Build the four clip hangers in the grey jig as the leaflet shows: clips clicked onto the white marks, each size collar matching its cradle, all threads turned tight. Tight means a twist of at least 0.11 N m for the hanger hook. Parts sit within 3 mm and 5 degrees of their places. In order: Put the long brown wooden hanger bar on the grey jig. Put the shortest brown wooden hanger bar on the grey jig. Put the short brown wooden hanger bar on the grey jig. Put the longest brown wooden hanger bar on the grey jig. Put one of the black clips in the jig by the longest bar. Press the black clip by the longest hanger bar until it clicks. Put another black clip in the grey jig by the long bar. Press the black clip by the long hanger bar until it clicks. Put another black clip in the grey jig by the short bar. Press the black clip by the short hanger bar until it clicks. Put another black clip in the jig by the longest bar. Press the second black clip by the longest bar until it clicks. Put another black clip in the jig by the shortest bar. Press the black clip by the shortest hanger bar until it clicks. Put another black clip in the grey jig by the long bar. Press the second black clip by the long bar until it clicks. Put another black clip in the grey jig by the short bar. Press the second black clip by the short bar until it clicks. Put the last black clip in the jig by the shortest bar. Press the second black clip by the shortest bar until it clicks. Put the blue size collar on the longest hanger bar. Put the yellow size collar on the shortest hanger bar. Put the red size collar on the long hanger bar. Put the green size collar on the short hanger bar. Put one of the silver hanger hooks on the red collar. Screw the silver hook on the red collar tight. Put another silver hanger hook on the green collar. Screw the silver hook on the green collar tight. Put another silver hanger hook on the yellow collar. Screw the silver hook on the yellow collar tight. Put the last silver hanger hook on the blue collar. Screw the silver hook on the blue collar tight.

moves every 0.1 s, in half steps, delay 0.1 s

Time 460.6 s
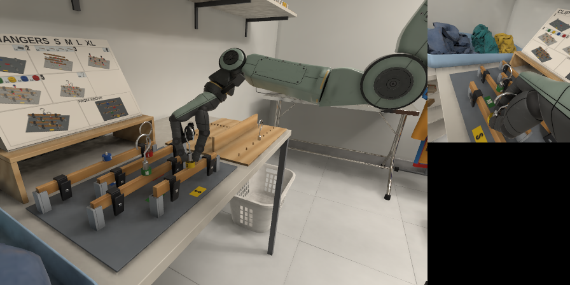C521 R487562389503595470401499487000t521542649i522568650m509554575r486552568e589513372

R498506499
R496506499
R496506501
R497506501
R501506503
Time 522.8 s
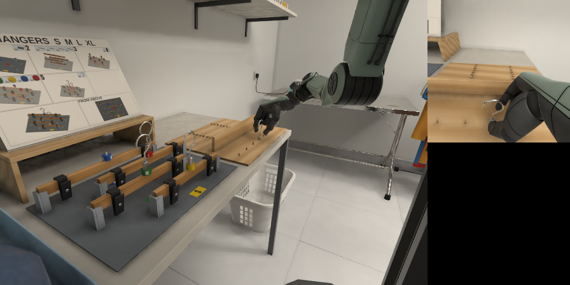C521 R552576486462586467435501576014t519533649i520579650m508553589r487548580e588518400

R492532493501502498500
R495518494
hold
hold
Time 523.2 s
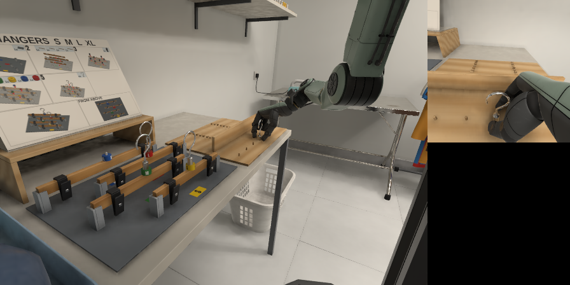C521 R551581485463587467435501576013t520533649i520579650m508553589r487548580e587519399

hold
Rt500503500i500497500
Rt500505500i501496500
Ri501495500
Rt500506500i501495500
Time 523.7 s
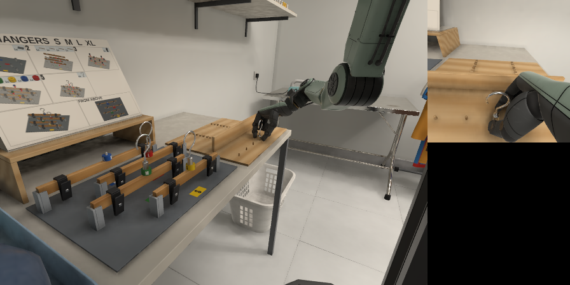C521 R551581485463587467435501576011t520534649i521576650m508553589r487548580e587519399

Rt500506499i500496500
R498504499t500507499i500496500
Rt499507499i500496500
Ri500495500
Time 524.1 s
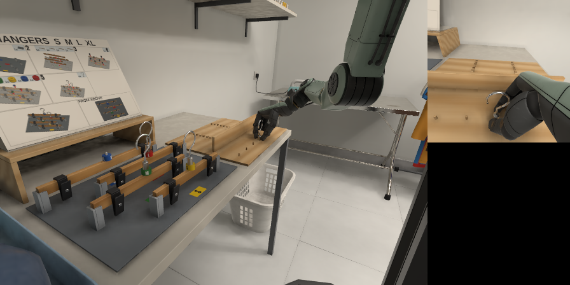C521 R551581485463587467435501576005t520538649i521571650m508553589r487548580e587519399

Rt499506499i500497500
Rt499505499i500497499
Rt500510497i501493497m500500497r500501498
Rt500515496i502488496m500500496r500500496
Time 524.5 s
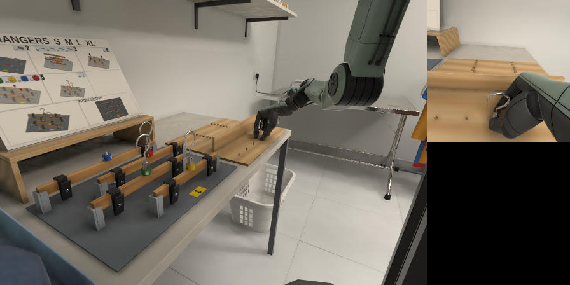C521 R551581485463587467435501576003t520538649i522569650m508553589r487548579e587519399

R498494499i502488496
R498480499t500515496m500500496r500500496
R499460502t502511496i502489496m500500496r500500497
R500444500t502507498i501493498m500500496r500500497
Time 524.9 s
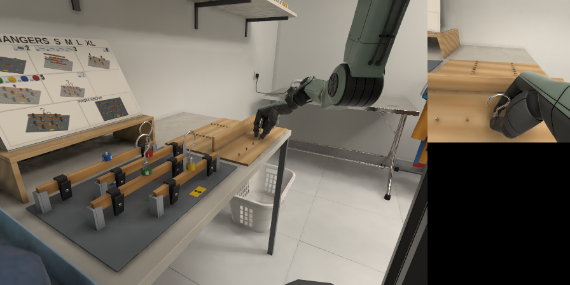C521 R551580485463587467435501576000t519541649i522568650m508553585r487548575e587519398

R500450500i501494498m500500496r500501497
R500476500t502509498i501493498m500500496r500501497
Rt501507498i501494498r500501497
Rm500501498r500501498
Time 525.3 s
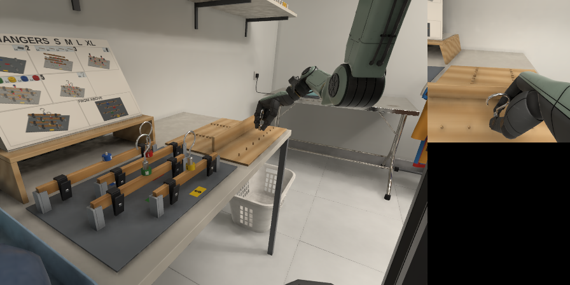C521 R551570485463587468436501576001t520541649i522568650m508553579r487549571e587519397

Rr500502499
R497482497r500501500
R490452493m500500501
R477424486500498500500
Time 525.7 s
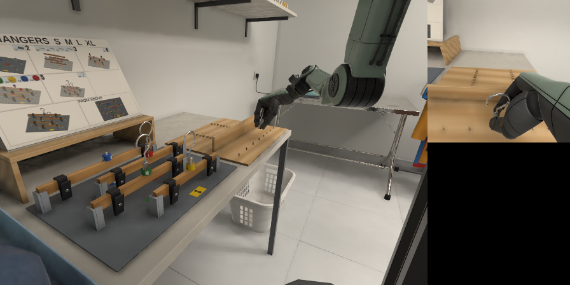C521 R550568484463587467436501576002t520540649i522568650m508554578r487551569e587519397

R462406480500496500500t502508498i501493498
R441408473498490499500t502509498i501491498m500500499r500500499
R416428467498480499500t502510497i501490497m500500498r500501499
R396456463498474499500t502511497i502489496
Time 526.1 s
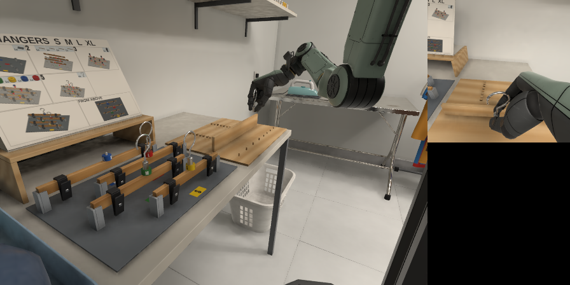C521 R540548479465587466431501573001t520541649i521569651m508554578r487551569e586519396

R386480462498470499500t502513496i502487495r500501499
R383494459497470501500m500500499
R385500453497470501500
R389500446500472500500
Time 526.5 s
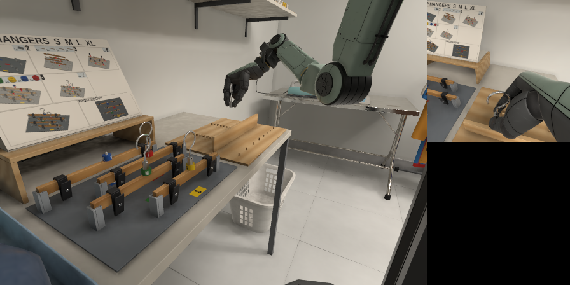C521 R516544470475587458417503556001t520541649i522568650m508554576r486552568e581518400

R391500440500474500500
R392500436500476500500
R395500433499476502500
R396500431499476502500
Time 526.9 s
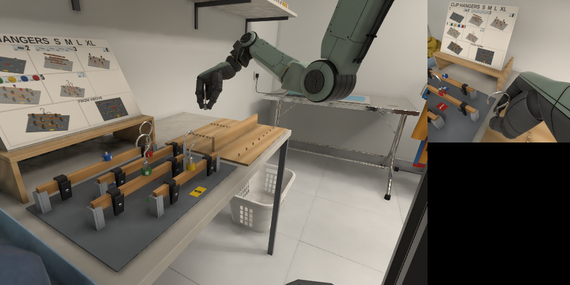C521 R492544457485588454408504538001t520541649i522568650m508554576r486552568e573517403

R395500433499478502500
R399500430500478500500
R400500426500476500500
R403500423499476502500
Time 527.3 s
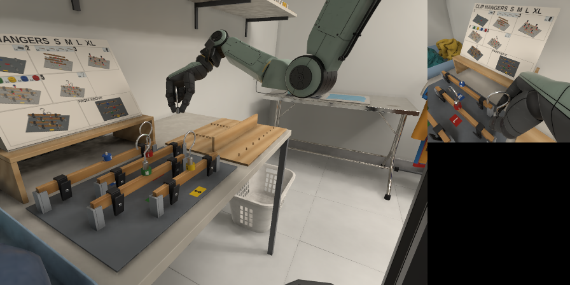C521 R470544441494588452402505521001t520541649i522568650m508554576r486552568e563515405

R407500418499476502500
R410500413499474502500
R414500408500474500500
R417502406500474500500
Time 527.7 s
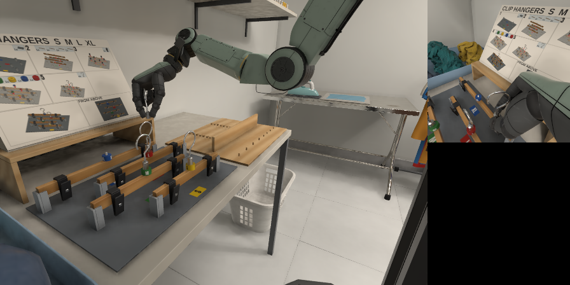C521 R450544423504587452400505501001t520541649i522568650m508554576r486552568e550510406

R418504407499476502500
R423520419499482502500
R432548438499490502500
R452564460499496502500
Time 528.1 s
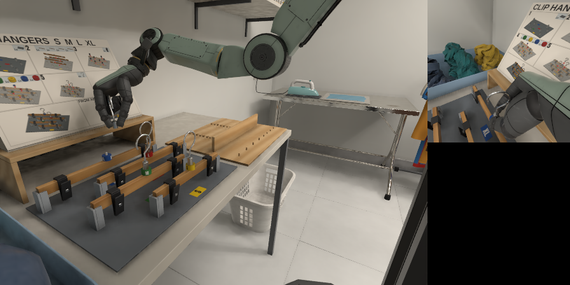C521 R433547404513587453401506484001t520541649i522568650m508554576r486552568e535504404

R478564483
R494548498
R501522503
hold
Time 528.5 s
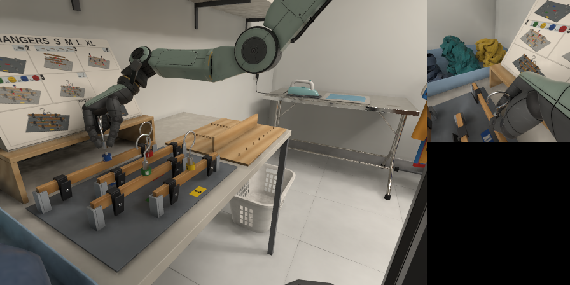C521 R429559401513587452402506483001t520541649i522568650m508554576r486552568e529500404

Rt502511497i502489496
Rt502507499i501493498
R500502500t502506499i501494498m500500501r500499501
R500502500501500503500
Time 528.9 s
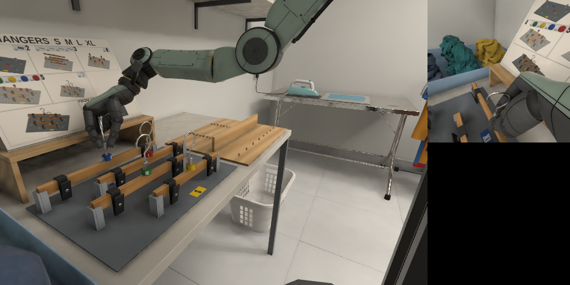C521 R429559401512587453401505484002t521540649i522568650m508554576r486552568e530501404

R502502501m500500502r500499502
R502504501501500503500
hold
R500504500499500504500
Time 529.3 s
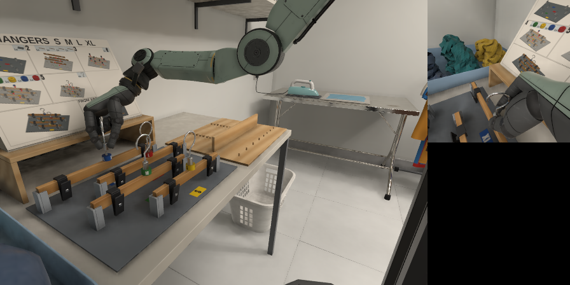C521 R429559401511588453401504484002t521540649i522569650m508554578r487551569e530501403

hold
R502504501501500503500
R501502503501498503500
R502502501501498504500
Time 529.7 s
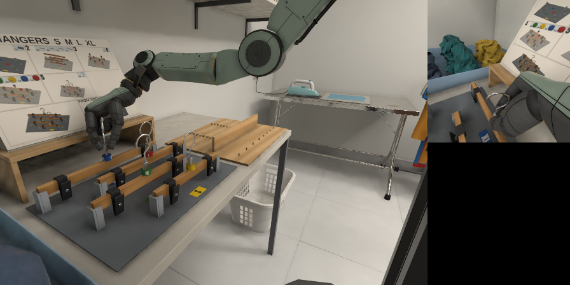C521 R429560401509588454401502484002t521540649i522569650m508554578r487551570e531502403

R501504503
R502508501
R500508500
R500508500
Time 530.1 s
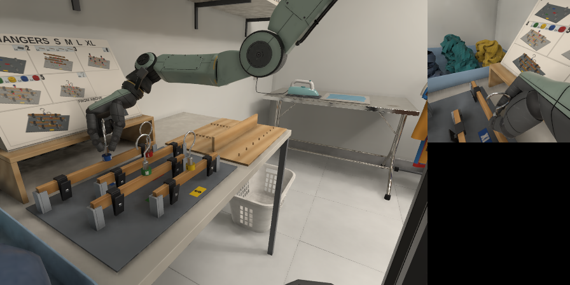C521 R429562401508588454401500483002t521540649i522568650m508554578r487551570e532502403

Rt500507498
R500506500t499509498i501492498r500500499
Rt499510497i501491497m500500499
Rt500511497i502490497m500500498r500501498
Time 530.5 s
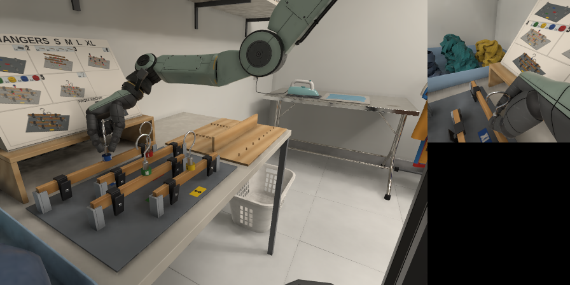C521 R429562401508588454401500483001t521540649i522568650m508554578r487551569e532502403

Rt500512496i502489496
R500504500t500514496i502488496
R498504499t500513496
R496504499
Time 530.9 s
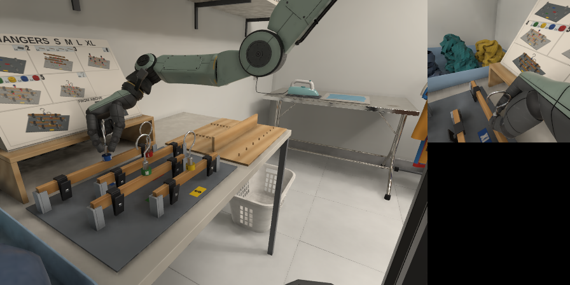C521 R429562401508588454401500483001t521541649i522567650m508554576r487552568e532502403

R499504502
R501502504t501511497i502489497
R503500503t501507498i501493498
R506498502t501508498i501491497
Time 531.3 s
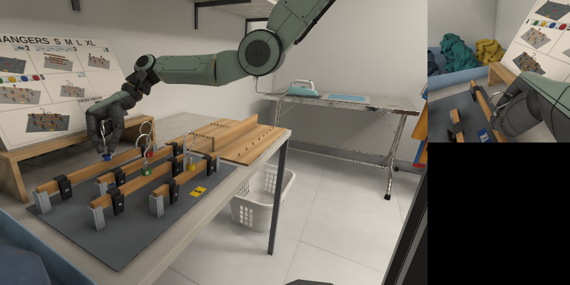C521 R429563402508588454401500483001t520541649i522568651m508554576r487552568e531502404

R506498502t501509497i501489496
R504500501t501510497i502488495
R504500499t501511497i502486495
R503500497t501511497
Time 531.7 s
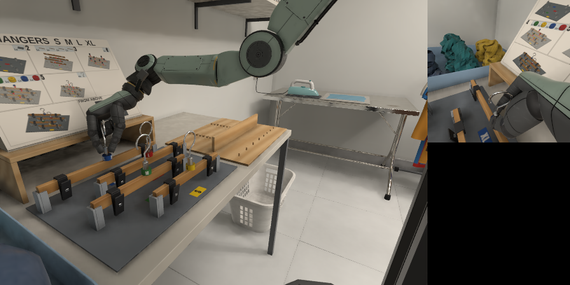C521 R429563401508588454401500483000t521542648i522569650m508554576r487552568e532502403

R501500496
R499500497
R496500499t501508498i502491497m500500499
R496500501t501505498i501494498m500501500
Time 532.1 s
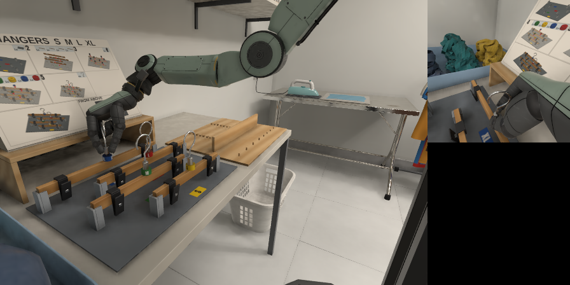C521 R429563401508588454401500483001t520541649i522568650m508554576r487552568e532502403

R495500503m500500501r500500501
R499498504m500499502r500499502
R503498503t501506499m500499502
hold
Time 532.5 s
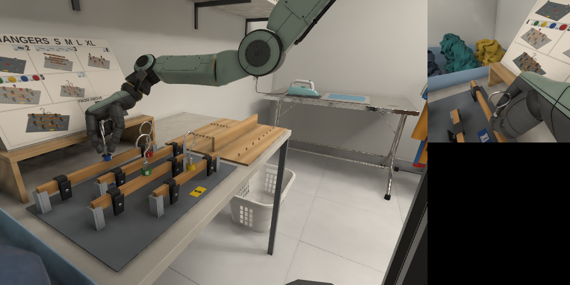C521 R429563401508588454401500483001t521540648i522568650m508553577r487551569e531502403

hold
R502500501t501507498
Rt501506498
Rm500500501
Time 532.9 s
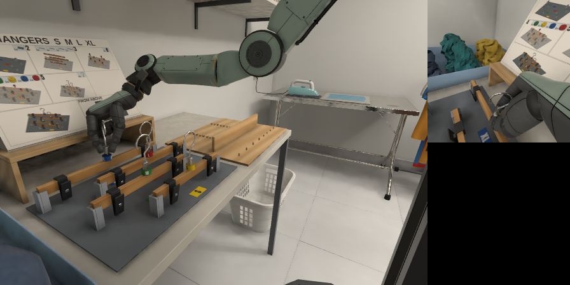C521 R429563401508588454401500483001t521541649i522568650m508553578r487551570e532502403

R500500500
R500502500t500506499
hold
R502504501i501493498
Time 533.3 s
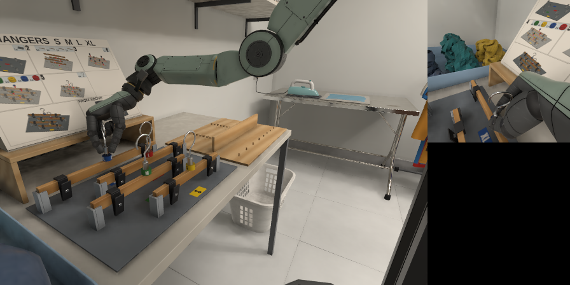C521 R429563401508588454401500483001t521541649i522568650m508553579r487551570e532502403

R502504501
hold
Rt500507498i501491497m500500499
R501498503t501508498i502490497m500501498r500501499
R501494503t501510497i502488496r500501498
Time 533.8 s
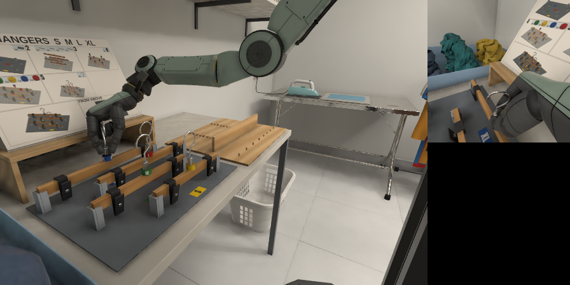C521 R429563401508588454401500483001t521541649i522569650m508553578r487551570e532502403

R501492503t501511497i502487496m500500498
R502490501t501512496i502486495
Rm500500499
hold
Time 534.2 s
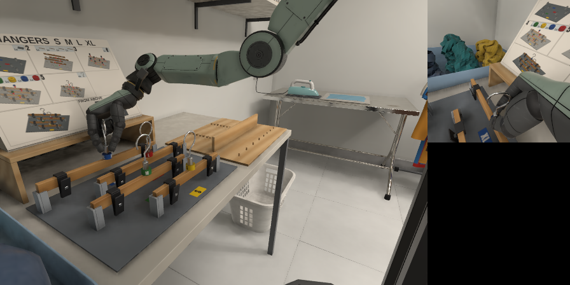C521 R429562401508588454401500483000t520541649i522568650m508554576r487552568e532502403

Rt502511497i502488496
Rt501510498i501490497
R499498502t501505499i501494498
R499490502m500500501r500500501
R499482502499500502500m500499502r500499501
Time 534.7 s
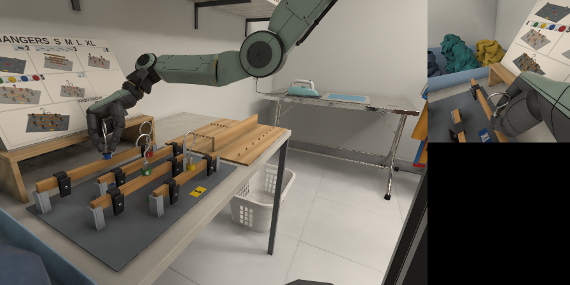C521 R429562401508588454401500483001t520541649i522568650m508554576r487552568e532502403

R500486500r500499502
hold
hold
hold
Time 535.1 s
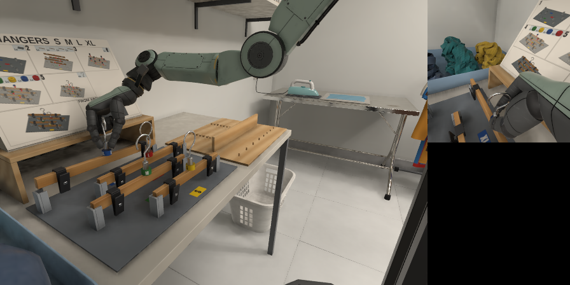C521 R429559402507588454401499483001t520540649i522568650m508553578r487551569e533503403

hold
hold
R500500500501500498500
R500502500
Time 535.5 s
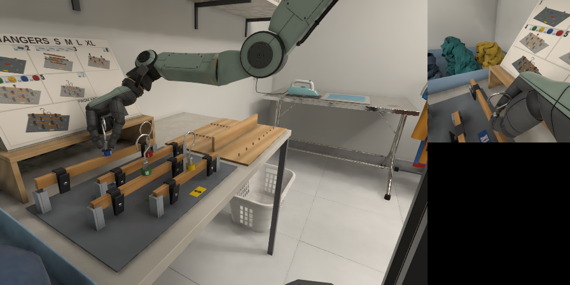C521 R429559402507588454401499483001t520540649i522568650m508553578r487551570e532503403

R500504500503500499500
hold
R500502500503502499500
R500502500503502497500
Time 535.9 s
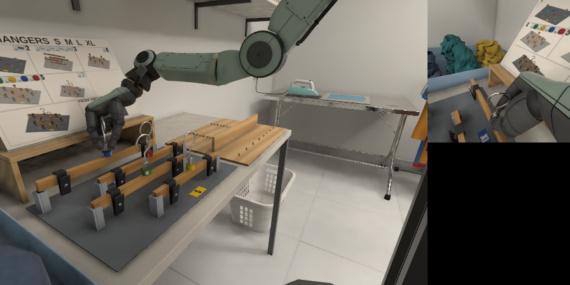C521 R429560401508589455401501483001t520540649i522568650m508553578r487551570e532502403

R501504498
R500504500501500498500
R500506500
R498506499
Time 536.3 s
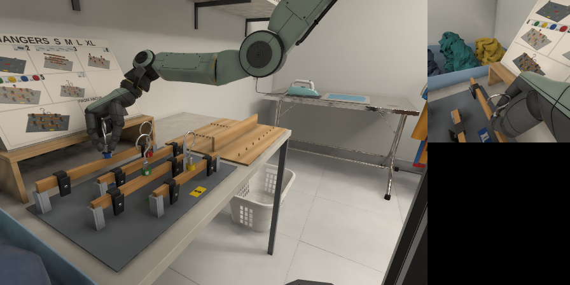C521 R429561401509589456401502484001t520540649i522568650m508553578r487551570e532502403

R501506498
R500504500
R500504500t502508498i501493498
Rt502509497i501492497r500500499
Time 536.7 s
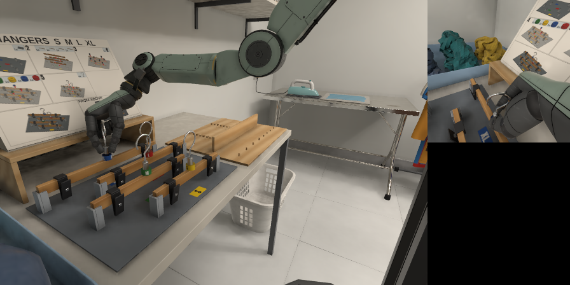C521 R429563401510589456401503484001t520540649i522568650m508553578r487551570e531502403

Rt502510497i501490497m500501499r500501498
Rt502511497i502489497
Rt502513497i502487496m500501498
R502500501503500499500t502513496
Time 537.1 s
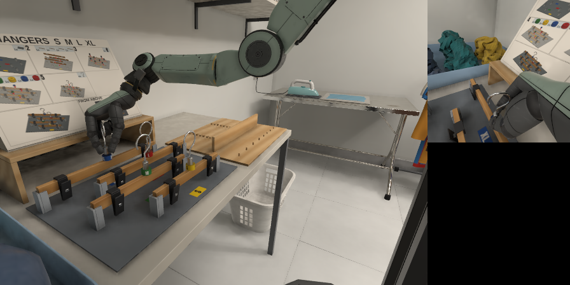C521 R429563401509589456401502484001t521541649i522568650m508554577r487552568e531502403

R502502501
R502504501
R502504501
hold
hold
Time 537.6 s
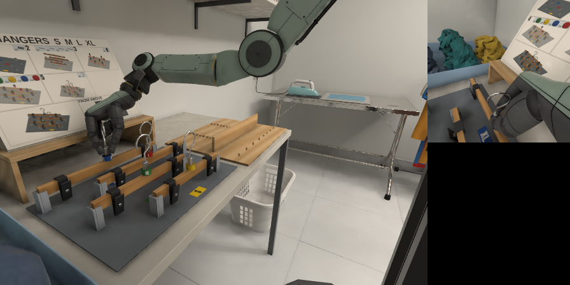C521 R429563401510590457401503484001t521542649i522568650m508554576r487552568e531502402

R502500501
R502496501
R502492501
R502490501
hold
